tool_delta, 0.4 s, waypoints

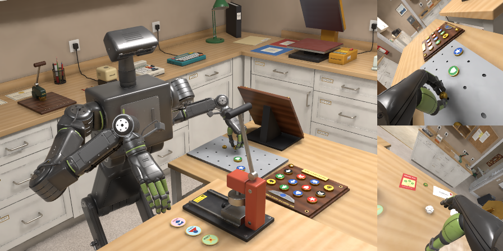R -123 707 1107, 0 100 0, 59 0 -80, 96, tips 15 -12 123, 21 106 124, 4 106 125, -13 107 122, -28 104 102. L 190 974 1964, -1 100 0, -72 0 70, 14, tips 15 -30 124, 24 -59 125, 6 -59 125, -10 -40 62, -21 -40 55. Base. Camera 1822, -2 40 92, 100 4 0

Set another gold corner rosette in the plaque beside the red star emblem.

R500500500t500500500 L530433465500500501486t501487497i499506498m499508497r500500497l500500498 B500500500
